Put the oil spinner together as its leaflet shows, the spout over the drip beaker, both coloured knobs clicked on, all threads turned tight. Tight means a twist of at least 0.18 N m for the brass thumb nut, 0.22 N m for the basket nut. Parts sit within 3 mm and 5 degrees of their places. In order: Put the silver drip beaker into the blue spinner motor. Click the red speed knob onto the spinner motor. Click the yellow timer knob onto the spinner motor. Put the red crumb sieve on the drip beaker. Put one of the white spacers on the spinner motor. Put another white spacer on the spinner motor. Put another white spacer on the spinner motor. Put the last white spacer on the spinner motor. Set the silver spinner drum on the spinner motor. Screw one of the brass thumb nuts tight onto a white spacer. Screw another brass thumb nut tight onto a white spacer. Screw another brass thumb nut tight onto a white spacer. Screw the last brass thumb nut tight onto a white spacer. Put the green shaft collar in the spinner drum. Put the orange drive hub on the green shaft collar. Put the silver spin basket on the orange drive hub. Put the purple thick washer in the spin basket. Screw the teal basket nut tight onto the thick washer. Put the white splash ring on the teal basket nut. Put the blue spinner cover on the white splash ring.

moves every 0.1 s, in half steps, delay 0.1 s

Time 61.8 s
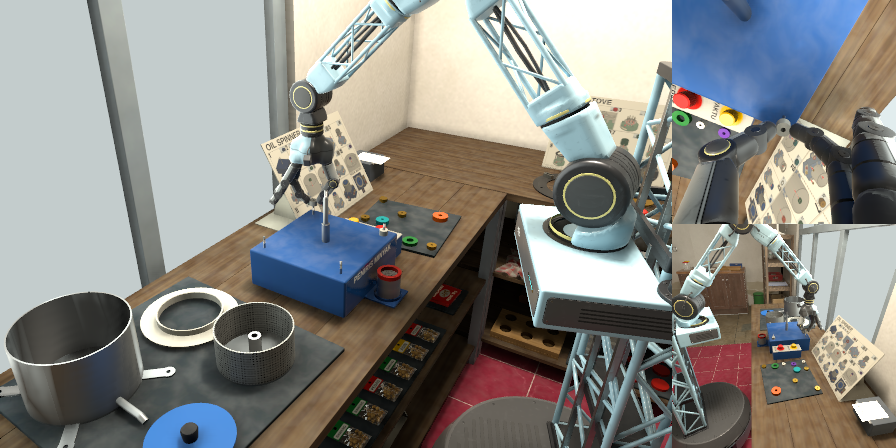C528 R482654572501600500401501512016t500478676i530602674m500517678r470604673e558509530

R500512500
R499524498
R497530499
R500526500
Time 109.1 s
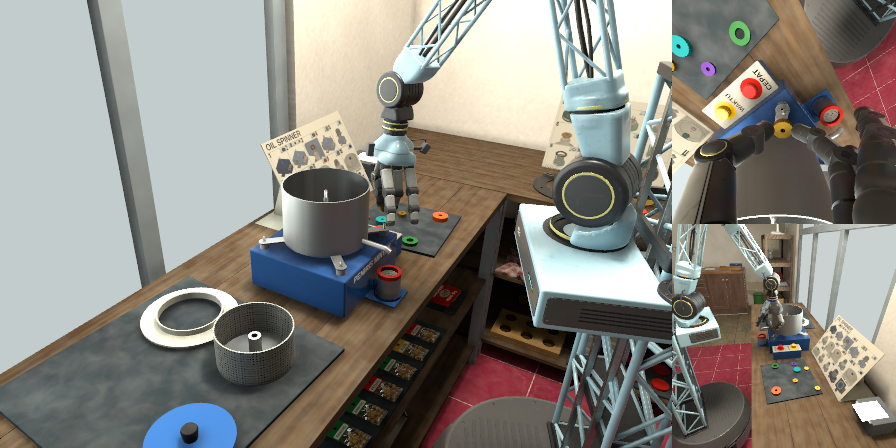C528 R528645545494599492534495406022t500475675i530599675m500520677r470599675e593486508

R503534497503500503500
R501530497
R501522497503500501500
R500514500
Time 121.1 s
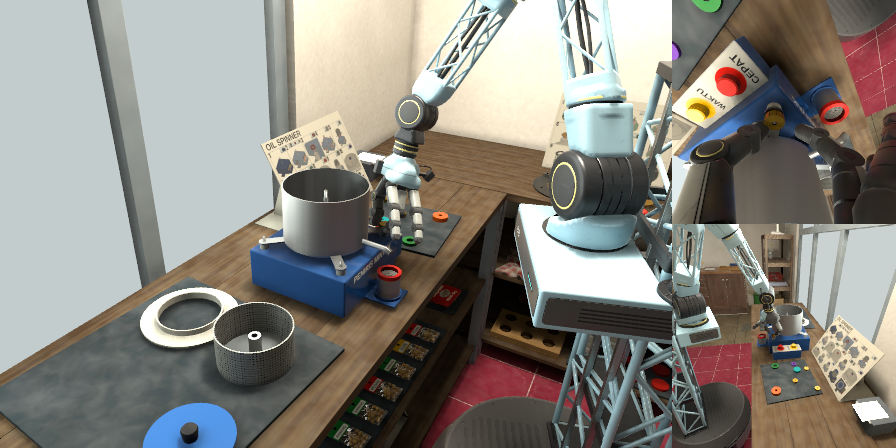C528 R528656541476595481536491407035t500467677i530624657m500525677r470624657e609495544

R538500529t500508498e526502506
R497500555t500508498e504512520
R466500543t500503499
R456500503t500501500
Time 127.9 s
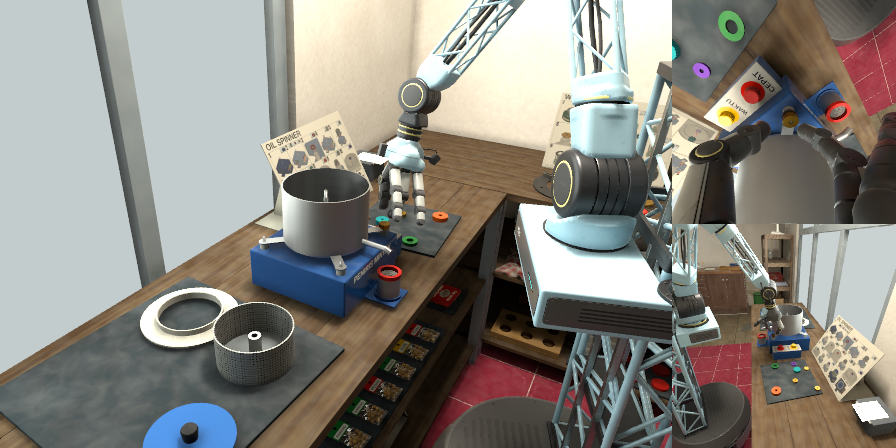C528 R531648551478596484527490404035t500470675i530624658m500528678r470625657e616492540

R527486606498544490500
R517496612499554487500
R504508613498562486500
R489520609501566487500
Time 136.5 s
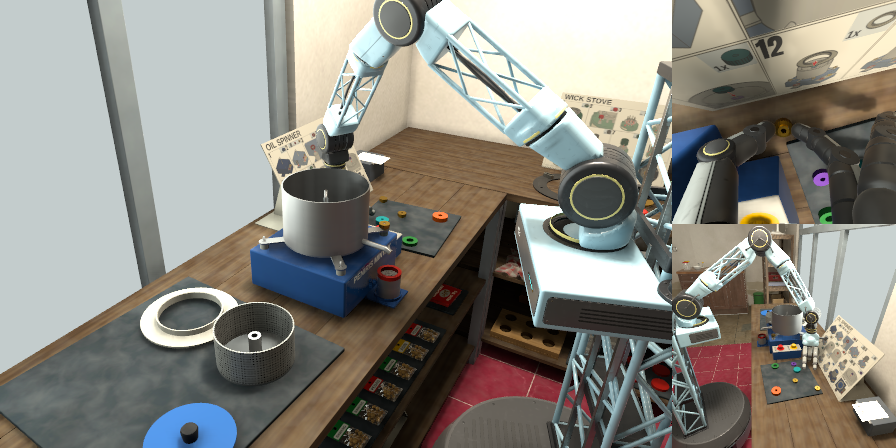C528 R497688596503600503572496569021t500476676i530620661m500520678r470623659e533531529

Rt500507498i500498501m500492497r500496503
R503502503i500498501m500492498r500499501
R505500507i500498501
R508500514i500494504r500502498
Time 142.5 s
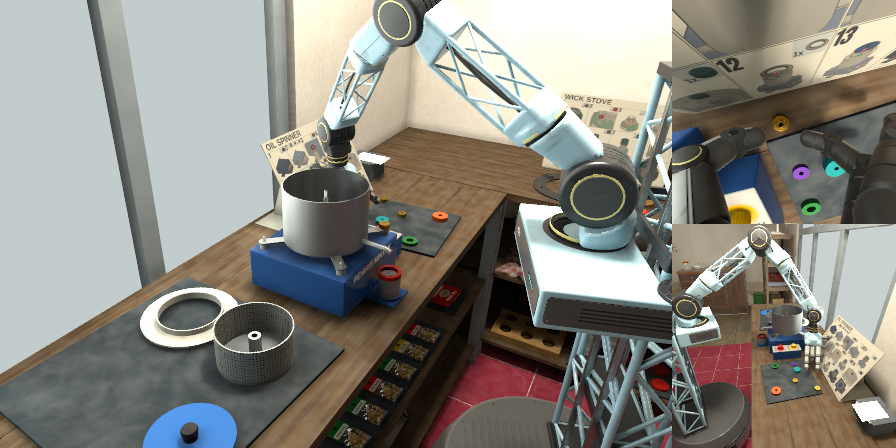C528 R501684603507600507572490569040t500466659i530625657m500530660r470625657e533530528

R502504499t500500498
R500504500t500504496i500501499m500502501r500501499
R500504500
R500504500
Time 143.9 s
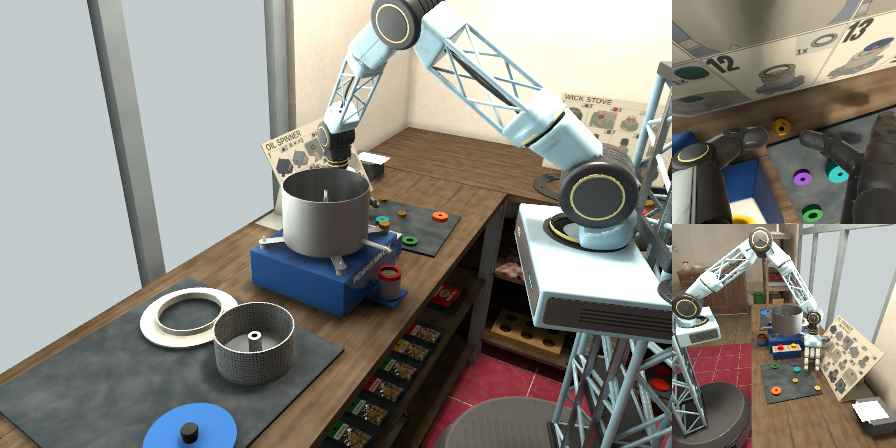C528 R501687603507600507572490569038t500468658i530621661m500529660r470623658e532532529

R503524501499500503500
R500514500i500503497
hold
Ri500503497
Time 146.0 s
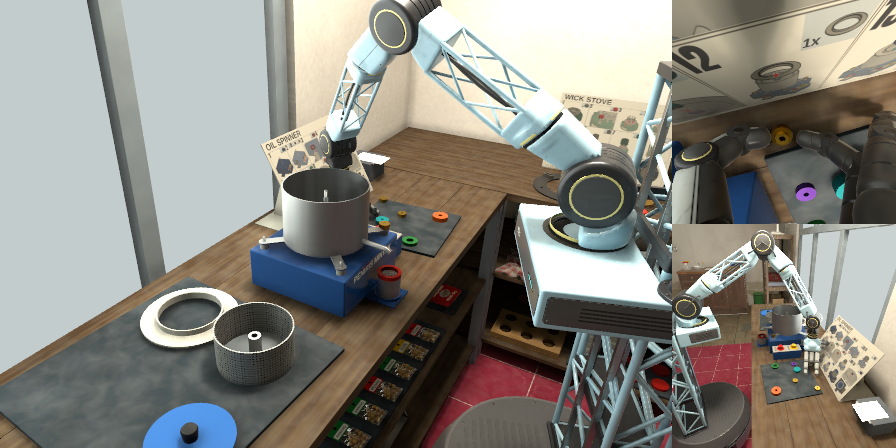C528 R501693603505600506572492569029t500472658i530619662m500525660r470623658e531535532

Rt500503500m500495500
Rt500503500m500495501
Rt500504499m500495500
Rt500500499m500499499
R500502500t500501498i500504497m500497497r500499500
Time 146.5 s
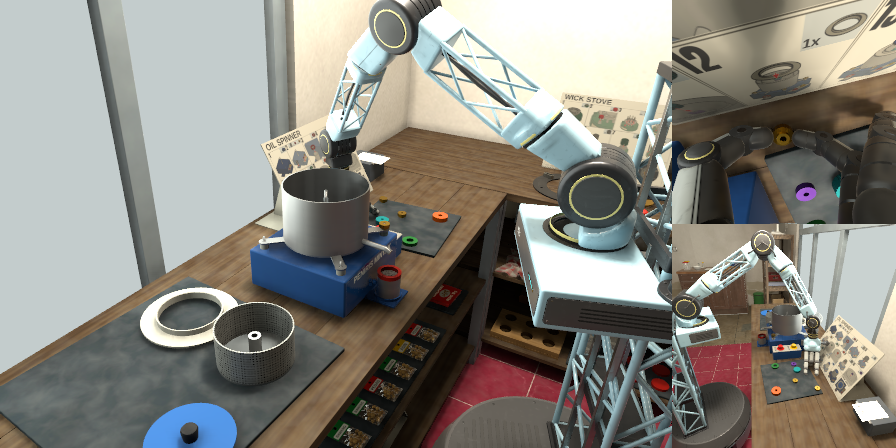C528 R501693603505600506572492569021t500475658i530619662m500520661r470623658e531535532

Rt500502498i500499501m500495497r500494505
Ri500494504r500491507
Rt500503499i500491507r500493506
R499502498m500496499
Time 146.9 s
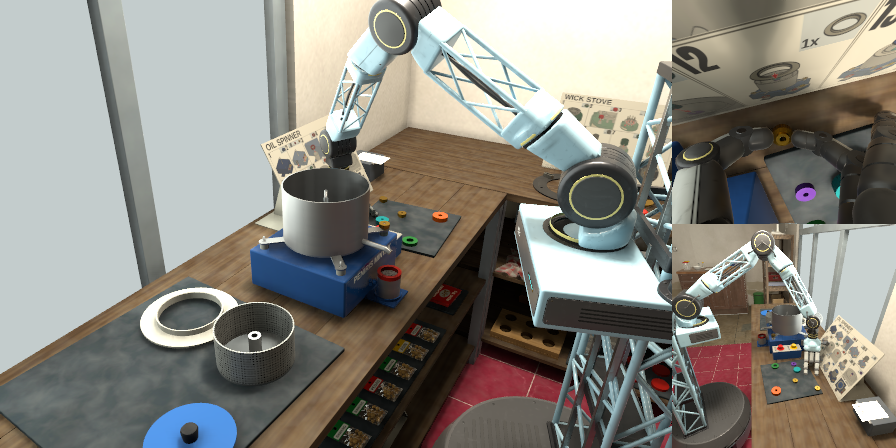C528 R501693603506600506572492569021t500475657i530616665m500519659r470616664e531535532

Ri500494504r500497502
Ri500498501
hold
Ri500498501r500495503
R500502500
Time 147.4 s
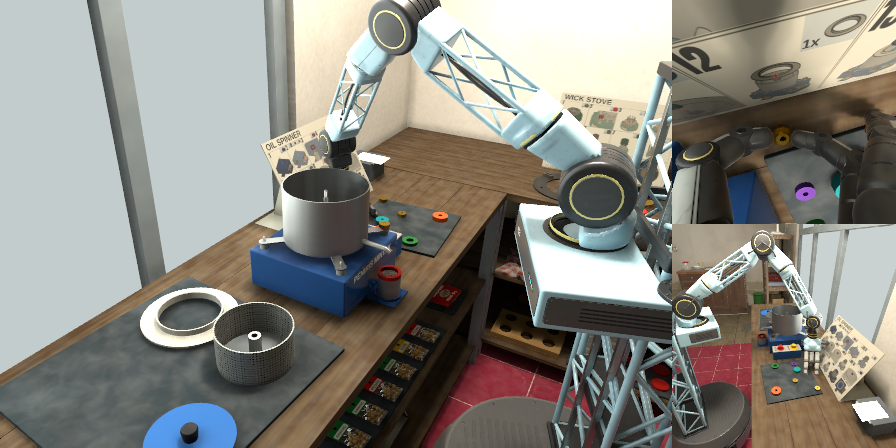C528 R501693603506600506572491569020t500475658i530610668m500519659r470615665e531535532

Ri500496502r500494504
Ri500496502r500492505
hold
hold
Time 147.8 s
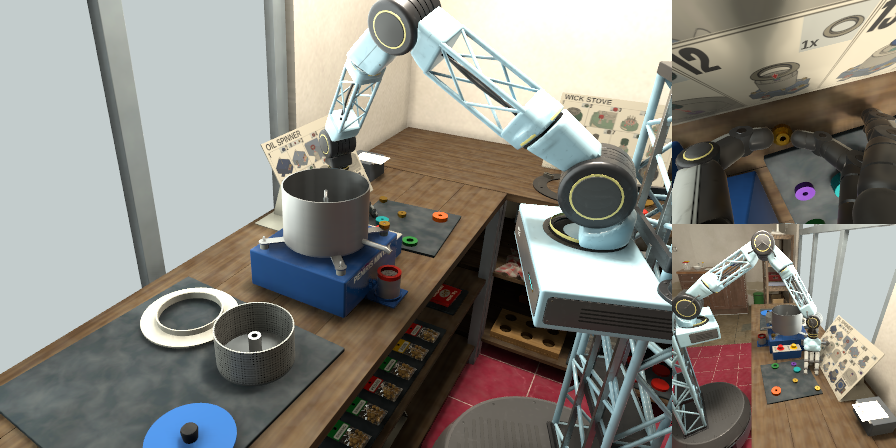C528 R501692603506600506572491569020t500475658i530606671m500519659r470614666e531535532

R499496498t500503499i500498501m500496499r500492505
R499488498
R499482498t500503499r500492505
R500482500t500504499i500498501m500494498r500493504
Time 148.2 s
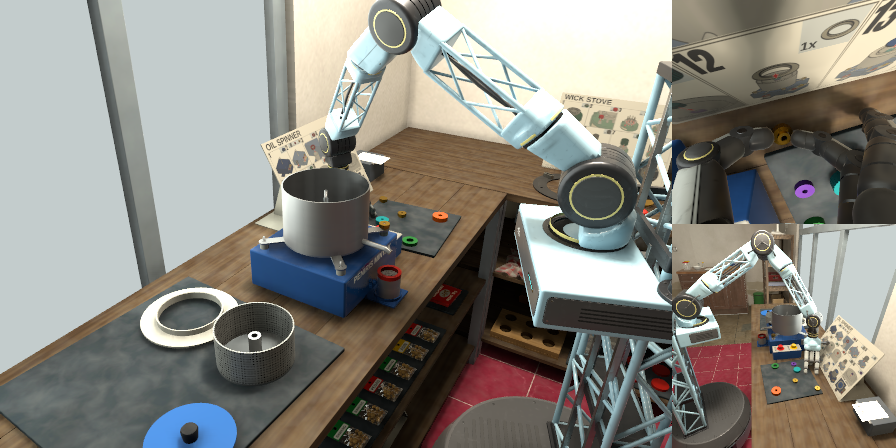C528 R501691603506600506572491569019t500476657i530604672m500518660r470608669e531534531

R500488500i500495503r500493504
Ri500494503r500493503
Ri500494503m500493497r500494503
hold
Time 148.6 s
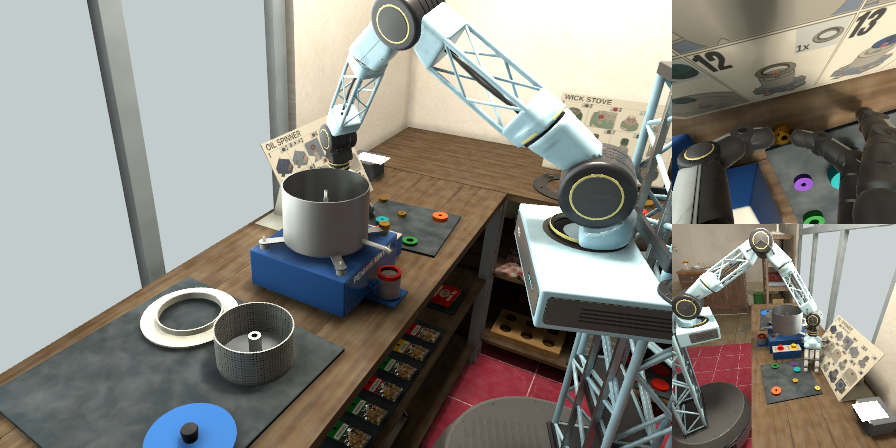C528 R501689603505600506572492569019t500476658i530600674m500518660r470600674e532533531

R500496500
R503482501500496500500i500498501r500498501
R510466504500492500500
R533460510500486500500
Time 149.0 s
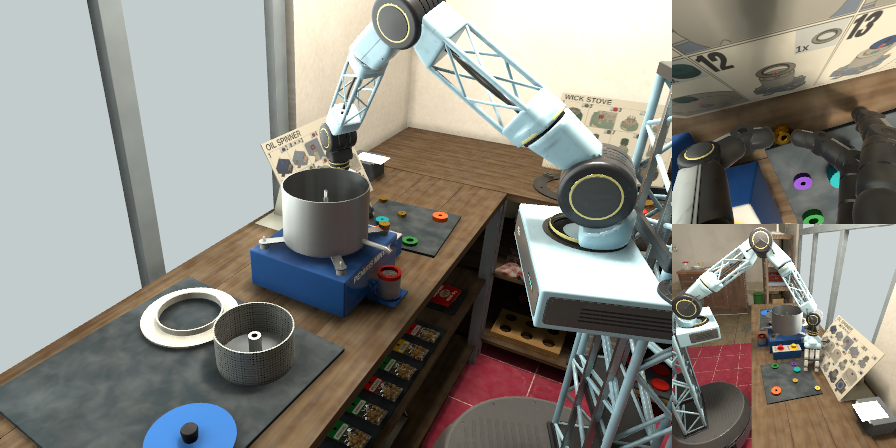C528 R501687603505600506571492570019t500476658i530596676m500518660r470596676e533532530

R555462516500480500500
R572466522500476500500
R582472524500474500500
R587480526500472500500
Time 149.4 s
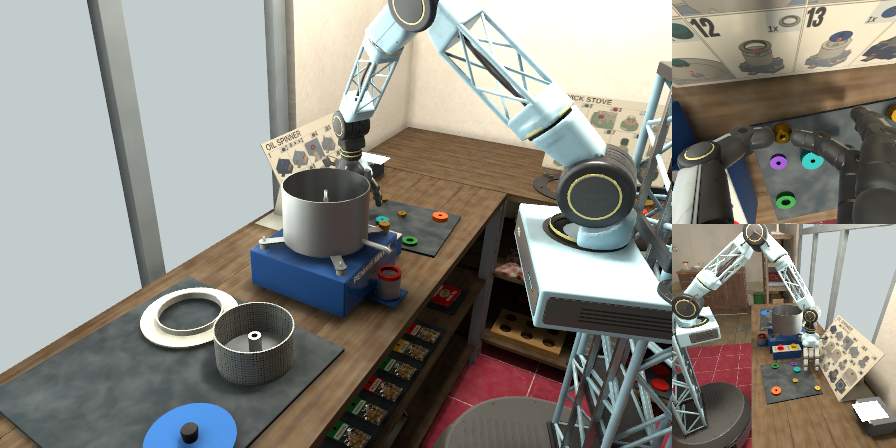C528 R511679606504600507561492579018t500476658i530595676m500518660r470595676e542523533

R589484525502472499500
R590486523502472499500
R589488521502472499500
R590492523502472499500
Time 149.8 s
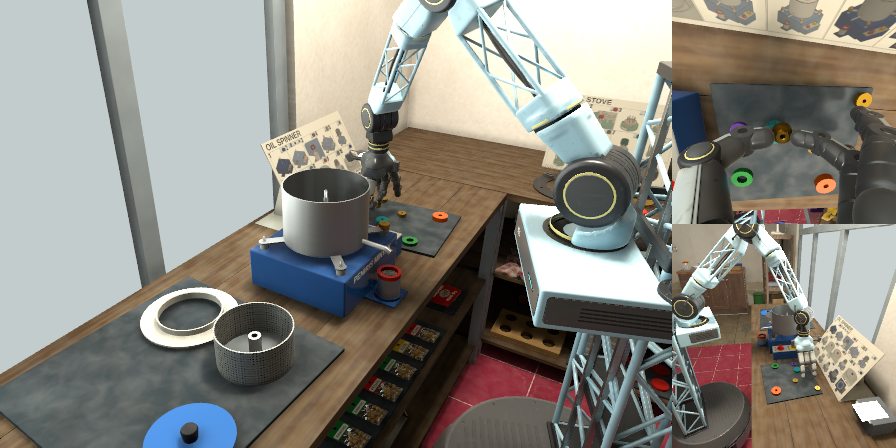C528 R532675612502600509540491591018t500476658i530595676m500518660r470595676e558514541

R590494523502472499500
R592494522502472499500
R591496520502472499500
R591498520502472499500
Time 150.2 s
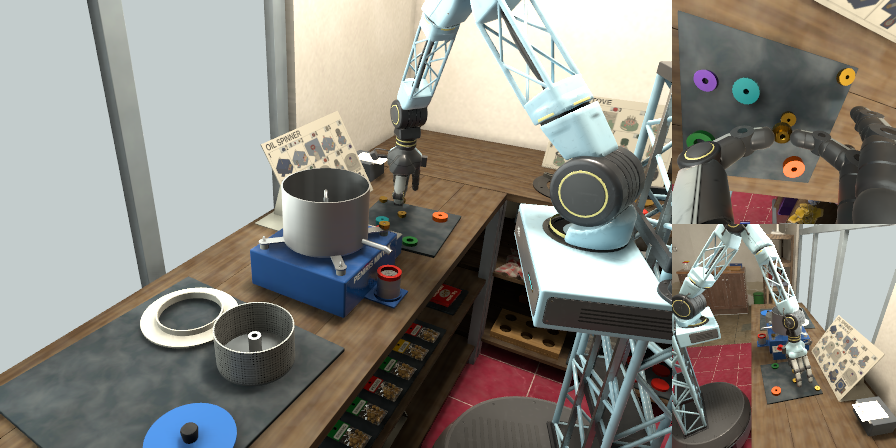C528 R549674616500599510522490597018t500476658i530595676m500518660r470595676e569510546

R591500520502472499500
R591504520502472499500
R592508518502472499500
R589512516504470498500
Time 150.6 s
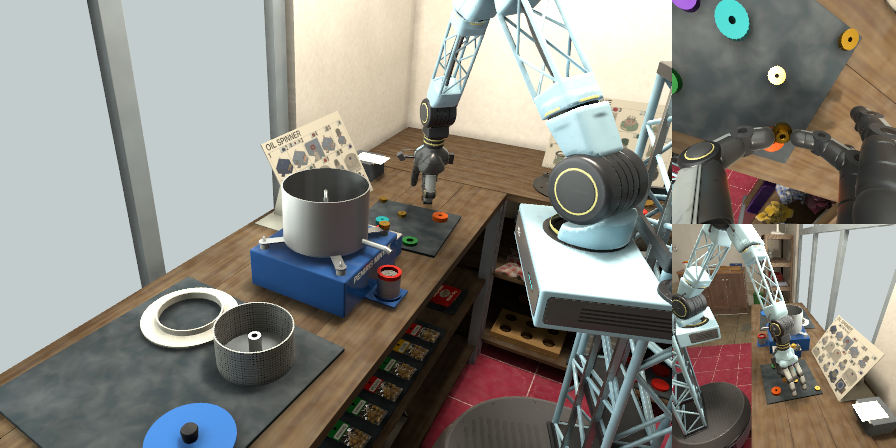C528 R568675620498599512501488599018t500476658i530595676m500518660r470595676e585507553

R588520513504472500500
R581532507504472498500
R572540502504474498500
R549542497502480499500t500504499m500493496
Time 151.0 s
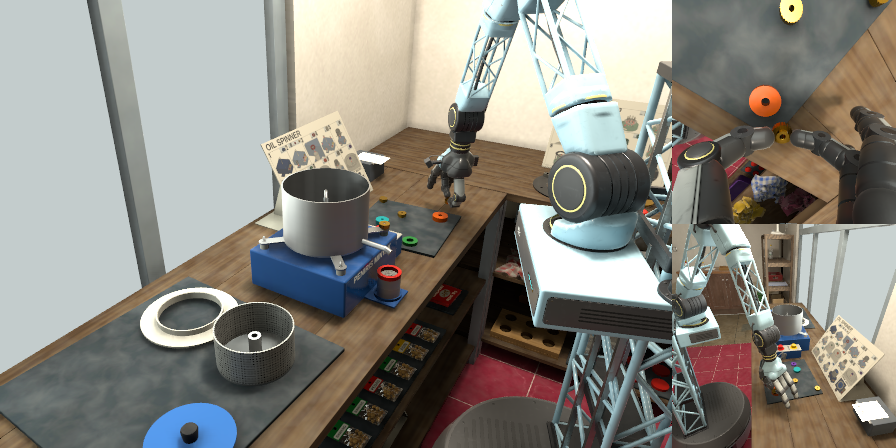C528 R587679623496599514479486597018t500476658i530595676m500518660r470595676e601508561

R530536494502486499500
R511520495
R503508497
R502502499500500500500
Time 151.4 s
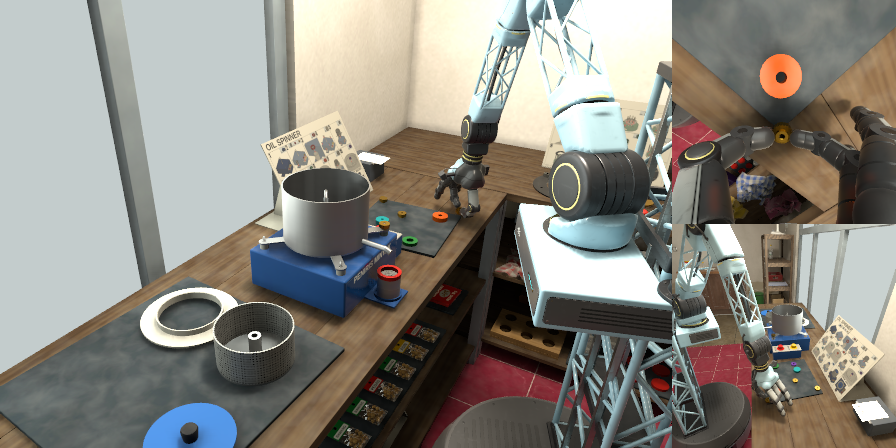C528 R594686623495599515468485594018t500476659i530595676m500517660r470595676e608512567

hold
hold
hold
R497504497
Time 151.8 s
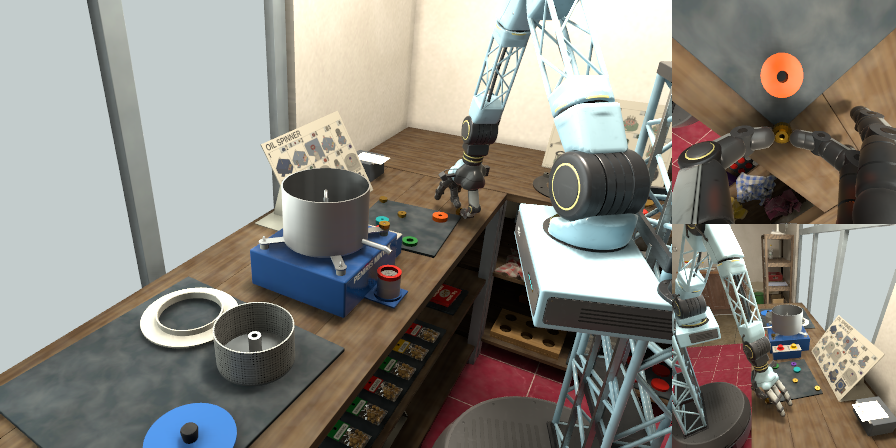C528 R594687623495599515468485594018t500476659i530595676m500517660r470595676e608512568

R496510495
R496512495
R497510497
hold
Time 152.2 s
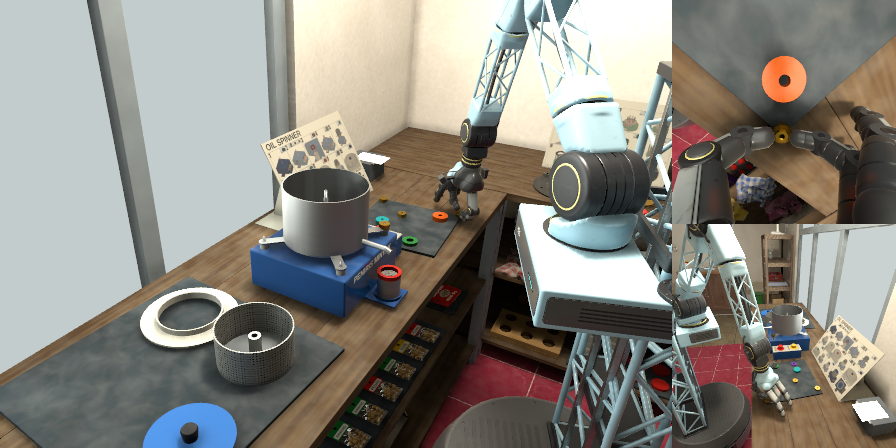C528 R594689622495599515468485594018t500476659i530595676m500517660r470595676e607513569

hold
hold
R500504500
R500510500
R499512498
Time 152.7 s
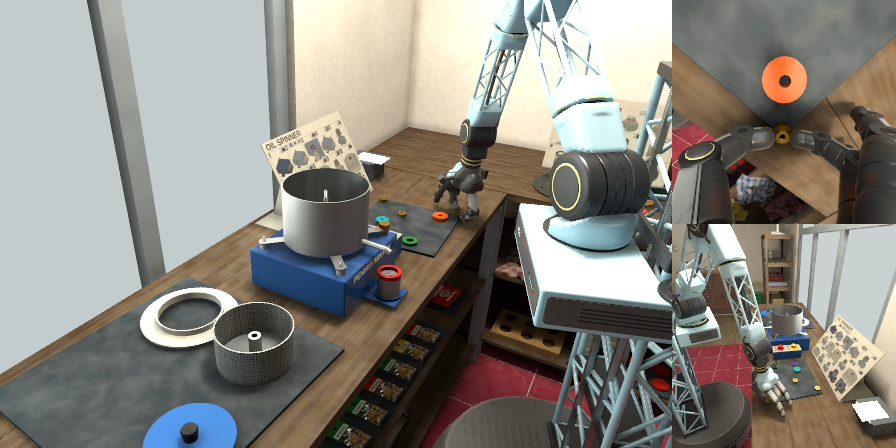C528 R594689622495599515468485594018t500476658i530595676m500518660r470595676e607514569

R500498500
hold
hold
hold
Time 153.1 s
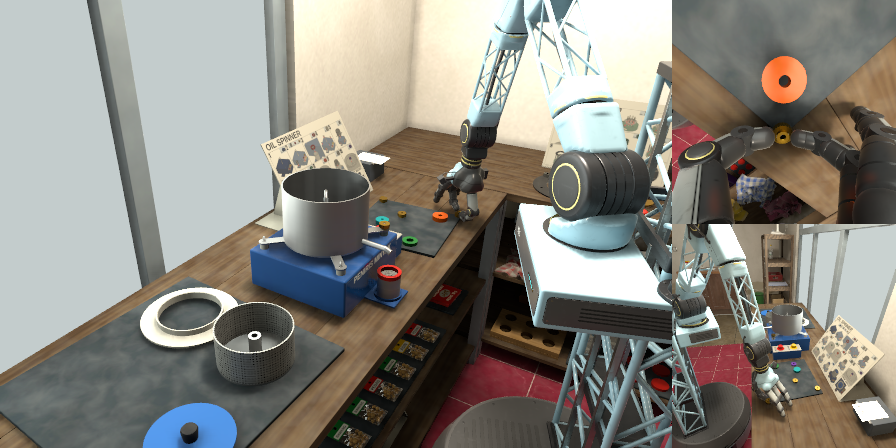C528 R593689622495599515468485594018t500476658i530595676m500518660r470595676e607513569

hold
hold
R499500498t500502499m500495498
Rt500501500m500499500
Rt500499500m500501500
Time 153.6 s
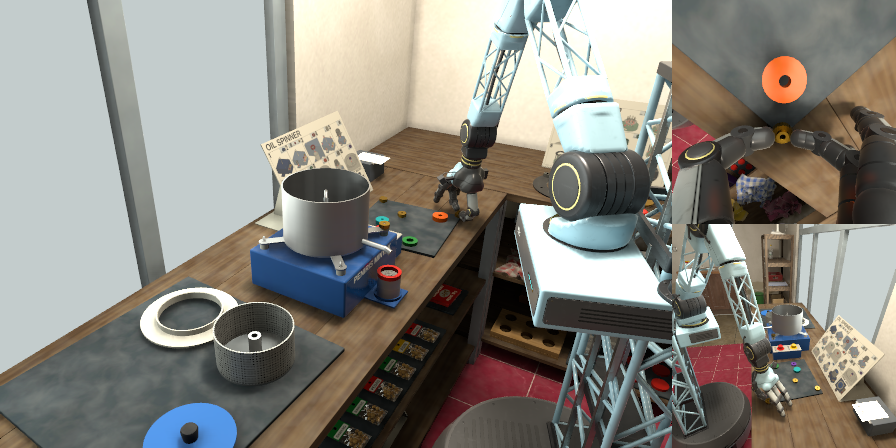C528 R593689622495599515468485594018t500476658i530595676m500518660r470595676e607513569

hold
R500500500500498500500t500498500m500501500
Rt500497500i500505497m500503500r500505497
Rt500495500i500516491m500507500r500516491
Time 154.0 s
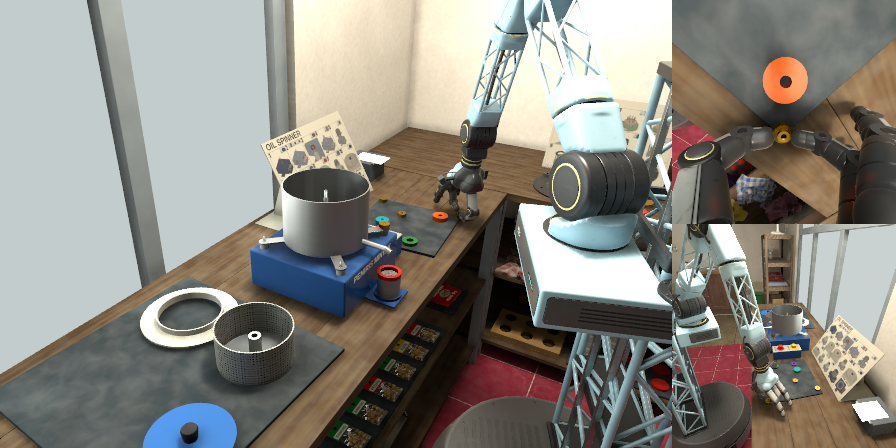C528 R593689622495599515468485593020t500476658i530595676m500519660r470595676e607513569

Rt500492500i500517491m500510500r500517491
Rt500493500i500516490m500509500r500516490
Ri500514490r500514490
Rt500498500i500512491r500512491
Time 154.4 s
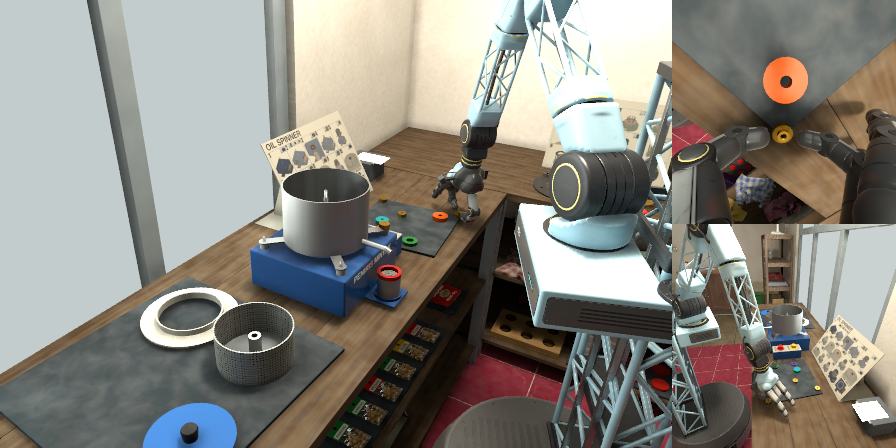C528 R593689622495599515467485593037t500468658i530614666m500529660r470614666e607513569

hold
Ri500504497r500504496
hold
hold
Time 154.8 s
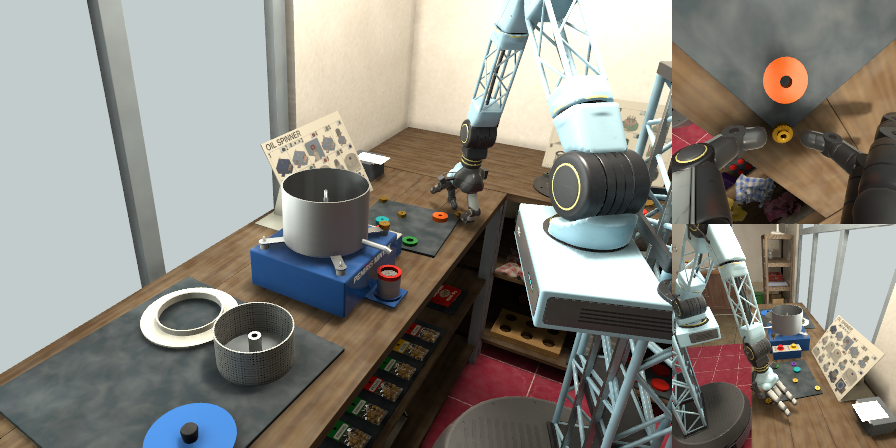C528 R593689622495599515467485593040t500467658i530623658m500530660r470623658e607513569

hold
hold
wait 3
R500478500
R500458500
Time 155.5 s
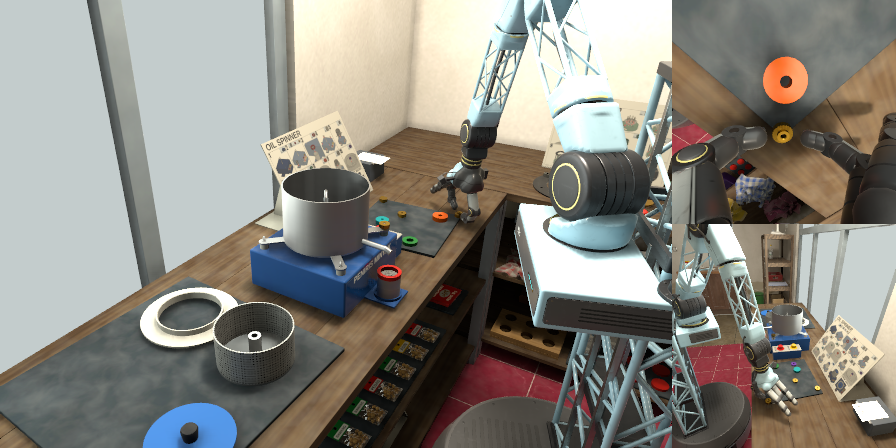C528 R593689622495599515467485593040t500467658i530624657m500530660r470624657e607513569

R499464498501502493500
R497486499503502486500
R493496499504502483500
R496494500504502483500e415504473
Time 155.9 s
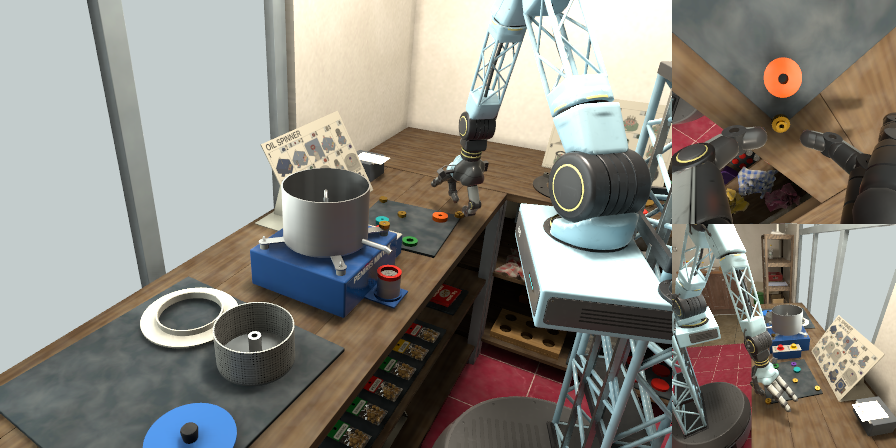C528 R593683622499599516468485593040t500467658i530624657m500530660r470624657e601509563

R497494499505502481500e415506473
R496496500505502481500
R497496499503502481500
R497494499503502481500
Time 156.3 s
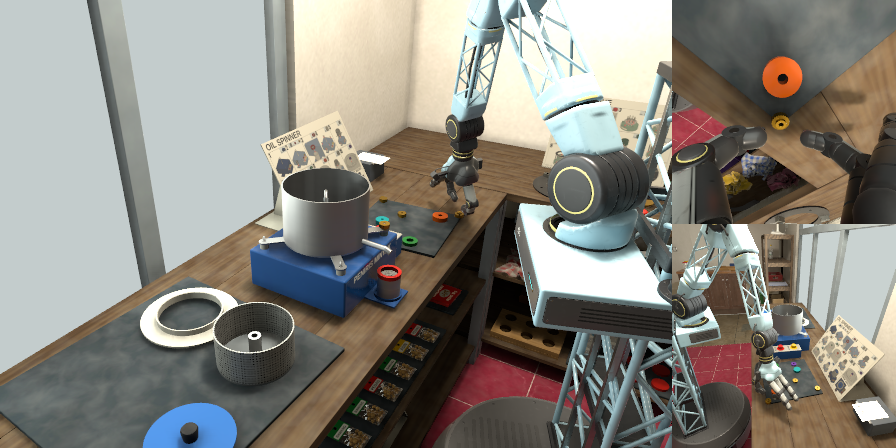C528 R593682622512598518467486593040t500467658i530624657m500530660r470624657e585510558

R496496500504504479500e409522465
R495496498505504476500
R495496498507502475500e402532459
R495496498507502475500
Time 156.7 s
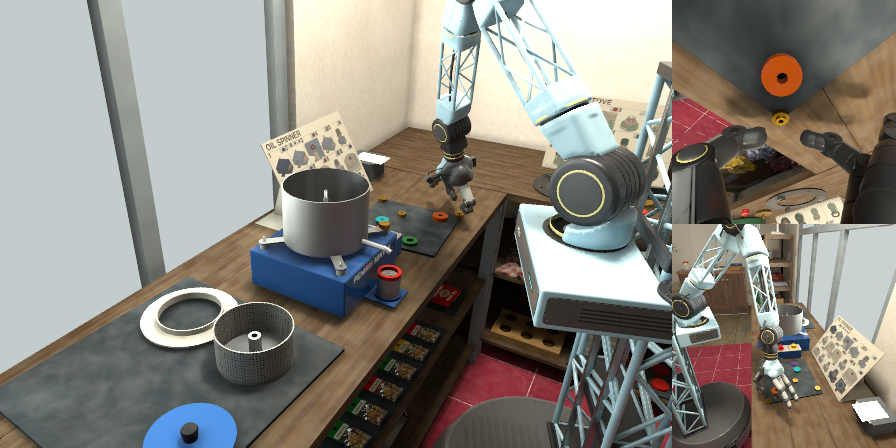C528 R593680621525595520468488594040t500467658i530624657m500530660r470624657e568514551

R496498500507502475500e409540460
R495498498506502474500e416542462
R497498497506504474500
R495498498506502478500e435540469
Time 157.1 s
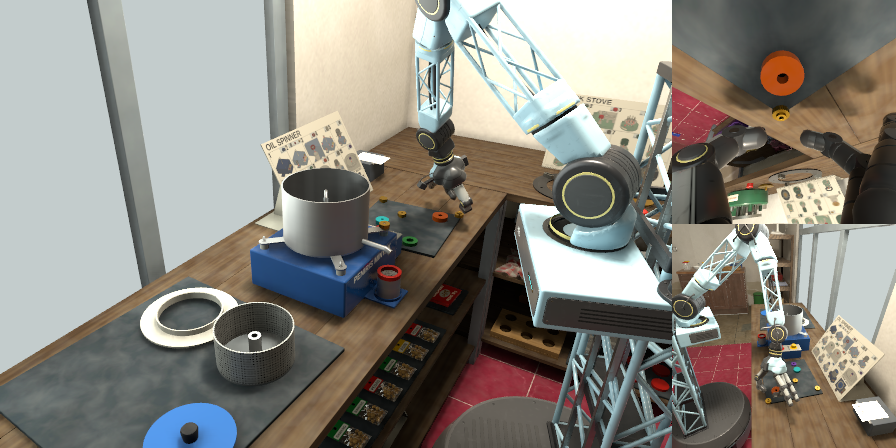C528 R592679621541588524467490594040t500467658i530624657m500530660r470624657e551521543

R496498500
R500498500502500495500
hold
hold
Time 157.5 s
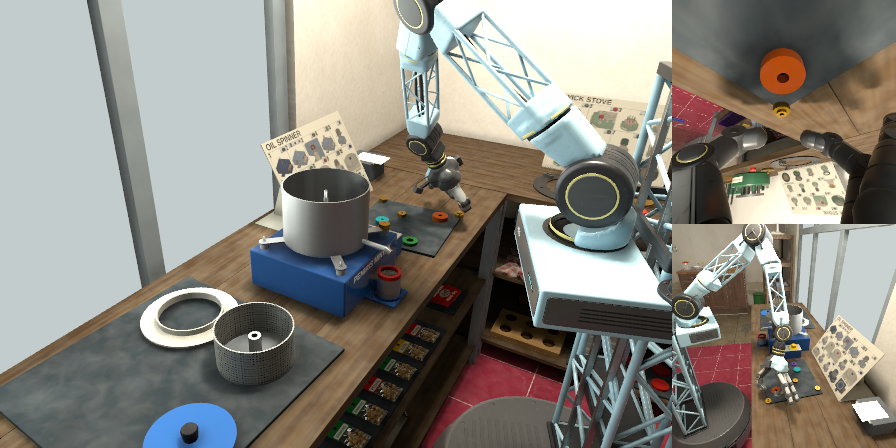C528 R592679621550583526467490594040t500467658i530624657m500530660r470624657e543526539

hold
hold
R502502499
hold
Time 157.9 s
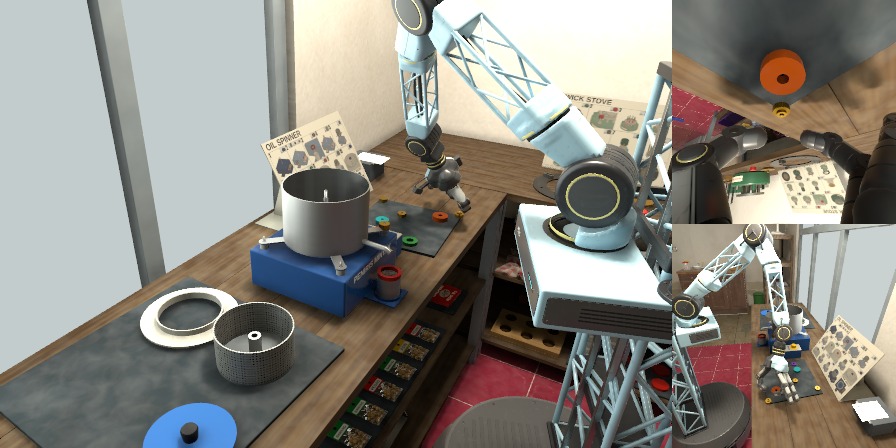C528 R592679621550583526467490594040t500467658i530624657m500530660r470624657e543526539

R503500501
hold
hold
hold
Rt500497504m500504504
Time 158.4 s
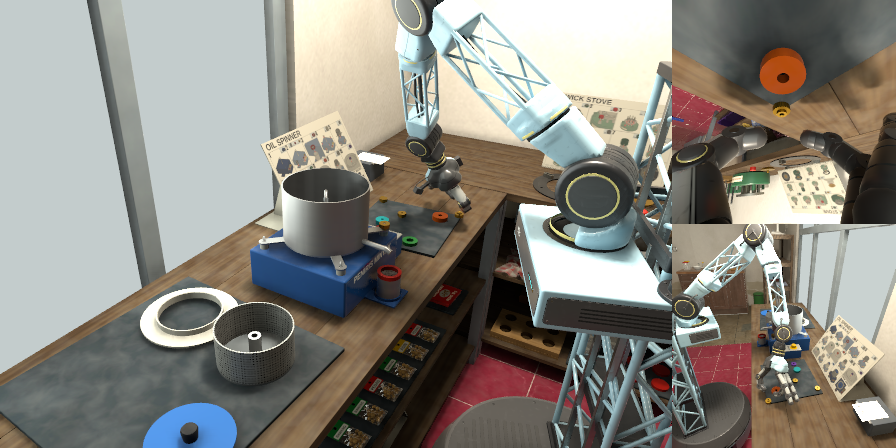C528 R592679621550583526467490594040t500467658i530624657m500530660r470624657e543526539

Rt500484514m500519514
Rt500463520m500541519
Rt500448514m500551513
Rt500457505m500535505
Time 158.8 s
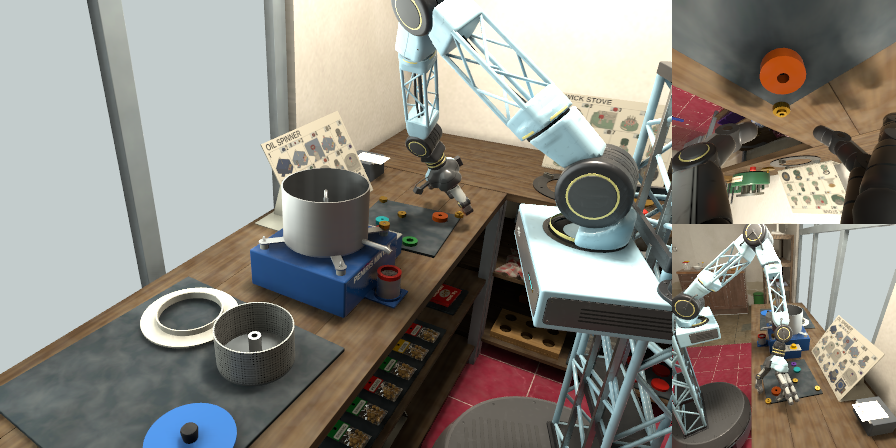C528 R592679621550583526467490594093t500444675i530624657m500560678r470624657e543526539

Rm500521498
Rt500488497
hold
Rt500498499m500500499
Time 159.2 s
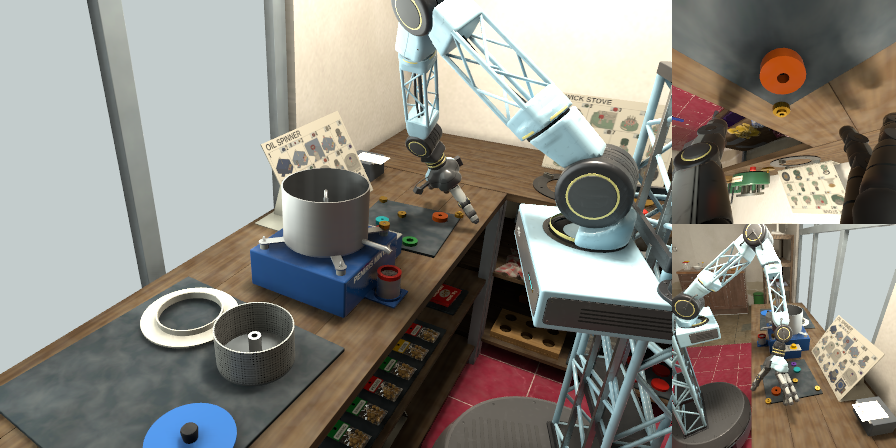C528 R592679621550583526467490594152t500409676i530624657m500589678r470624657e543526539

Rt500504500m500496500
Rt500508500m500492500
Rt500510500m500490500
Rt500510500m500490500
Rt500509500m500490500
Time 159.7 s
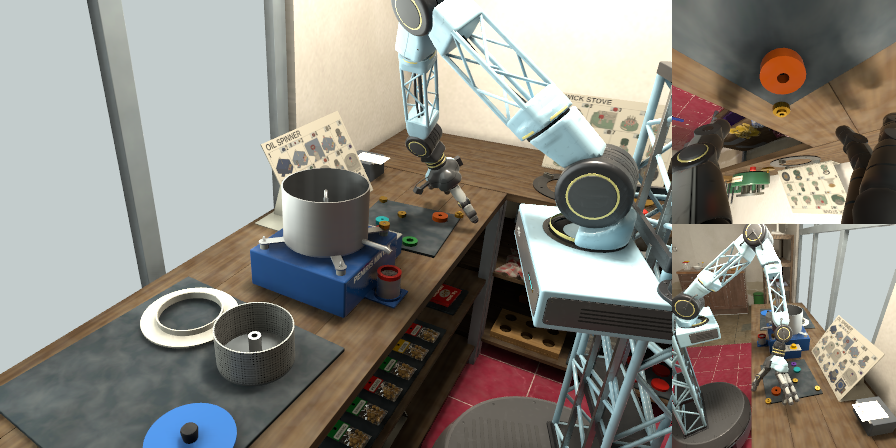C528 R592679621550583526467490594143t500415676i530624657m500581678r470624657e543526539

Rt500508500m500490500
Rt500506500m500489500
Rt500506499m500489500
Rt500507499m500488500
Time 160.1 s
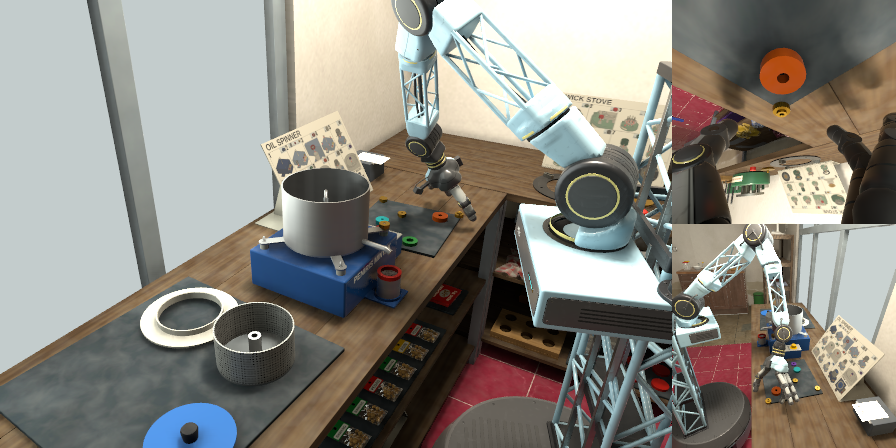C528 R592679621550583526467490594121t500425677i530624657m500569678r470624657e543526539

Rt500508499m500488500
Rt500508500m500488500
Rt500508500m500489500
Rt500509500m500489500
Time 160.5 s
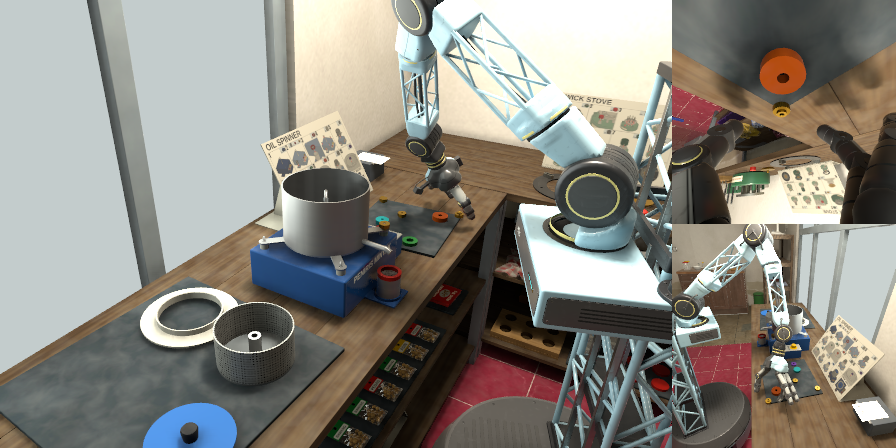C528 R592679621550583526467490594096t500434676i530624657m500553678r470624657e543526539

Rt500509500m500489500
Rt500510500m500488500
Rt500510500m500488500
Rt500510500m500488500
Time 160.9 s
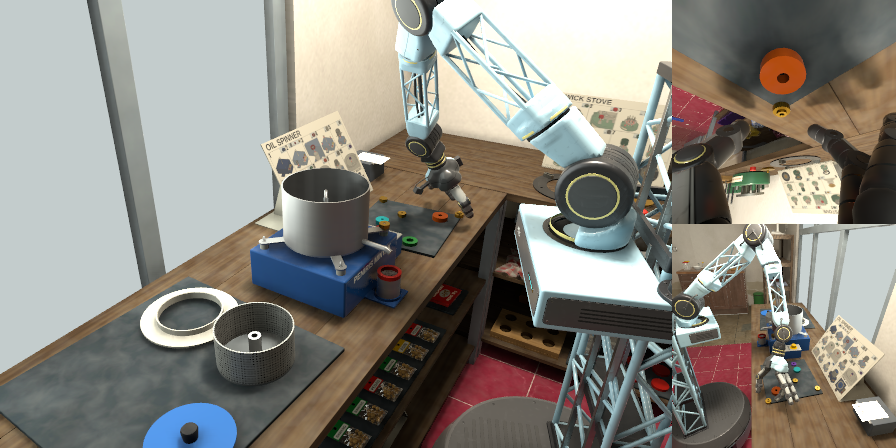C528 R592679621550583526467490594076t500443676i530624657m500541678r470624657e543526539

Rt500510500m500495500
Rt500510500m500495500
Rt500511500m500497500
Rt500512500
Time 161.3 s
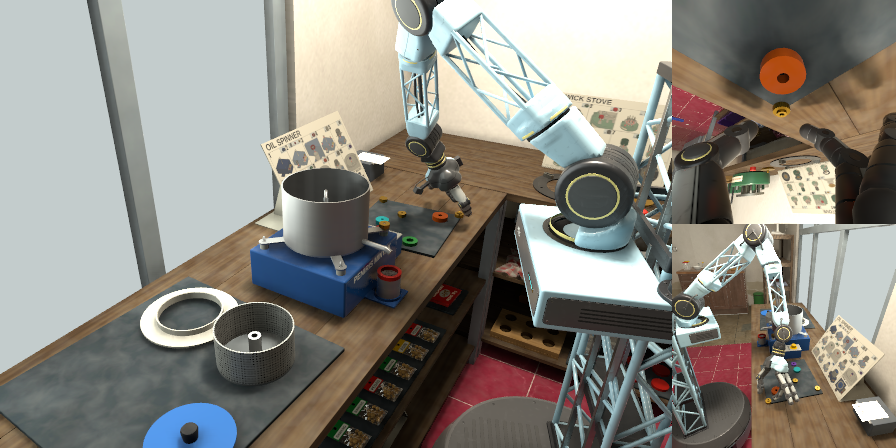C528 R592679621550583526467490594053t500455676i530624657m500531678r470624657e543526539

Rt500512500
Rt500502499i500499501m500495499r500499501
Rt500501500i500500499m500499500r500501500
Rt500503500
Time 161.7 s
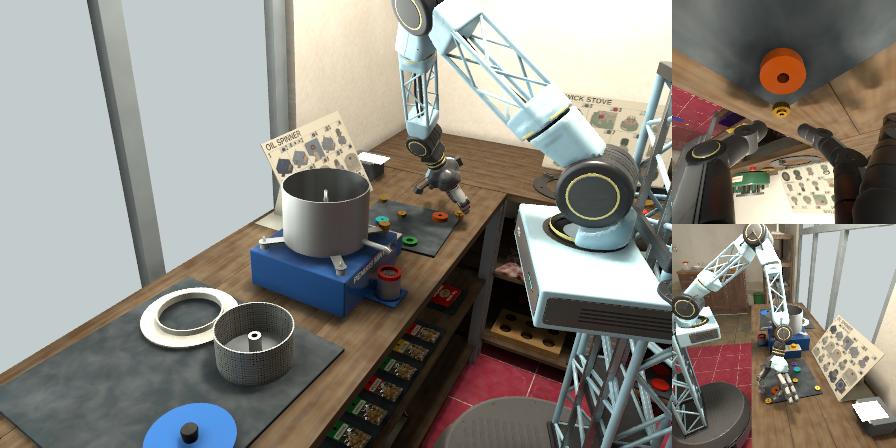C528 R592679621550583526467490594039t500465676i530624657m500527678r470624657e543526539

Rt500502500i500501499m500499500
Rt500505499i500498502m500494498r500496504
Rt500502500i500501500m500501500r500499501
Rt500502500
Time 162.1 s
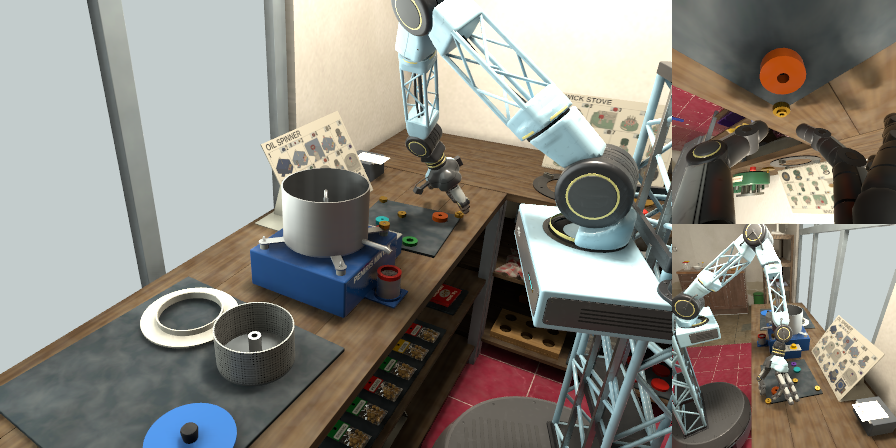C528 R592679621550583526467490594034t500467676i530624658m500524677r470624658e543526539

Rt500502500i500501499
Rt500501500r500501499
hold
hold
hold
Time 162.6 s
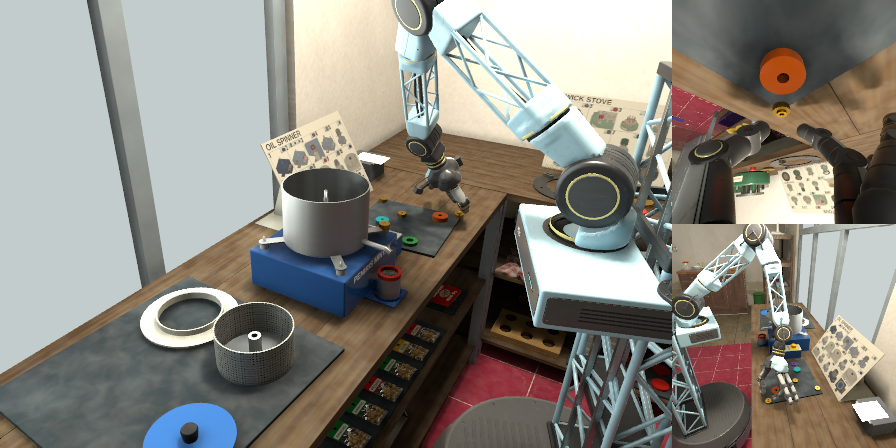C528 R592679621550583526467490594036t500469676i530624657m500528678r470625657e543526539

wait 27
R500512500
R502526499
R502532499
R502530499
